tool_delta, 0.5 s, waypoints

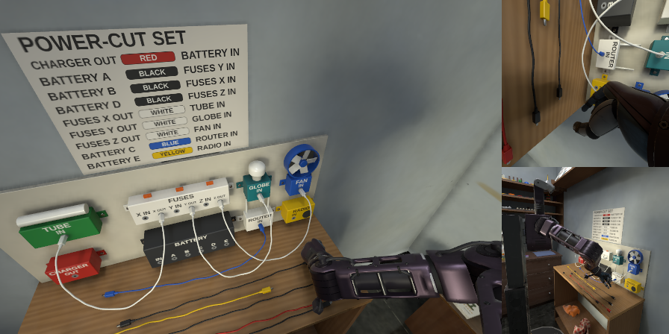R 205 610 360, 64 67 36, -61 17 77, 12, tips 13 22 104, 13 57 105, 6 37 63, -9 34 56, -18 33 49. Base. Head -8 38. Camera 1518, 0 61 79, 100 0 0

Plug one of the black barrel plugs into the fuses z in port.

R533547545513516541500t500500500i500500500m500500500r500500499l500500500 B500500500
